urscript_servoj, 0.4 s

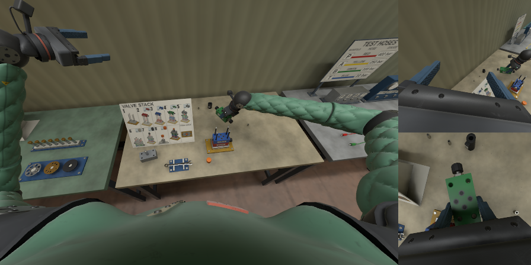R joints 64 51 -88 114 -127 60 34, 723 -158 160, 34 24 -91, 58 -82 1, 54. L joints 12 53 17 136 -106 63 -15, 636 373 599, 80 -52 -30, -60 -72 -34, 110. Torso joints 860. Base. Head 1 55. Camera 134 3 808, 57 1 -82, 2 -100 0
servoj([1.1166, 0.8857, -1.5276, 1.9921, -2.2120, 1.0435, 0.5992]) # right
rq_move(130) # right
servoj([0.2045, 0.9334, 0.3000, 2.3767, -1.8572, 1.0988, -0.2612]) # left
rq_move(0) # left
set_torso([0.860])
set_base([0.000, 0.000, 0.0000])
set_head([0.0155, 0.9621])

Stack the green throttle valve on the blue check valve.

servoj([1.2423, 0.9767, -1.5224, 2.1351, -1.9115, 1.0419, 0.1352]) # right
rq_move(154) # right
servoj([0.2060, 0.9341, 0.2987, 2.3757, -1.8570, 1.0993, -0.2606]) # left
set_base([0.000, 0.000, -0.0005])
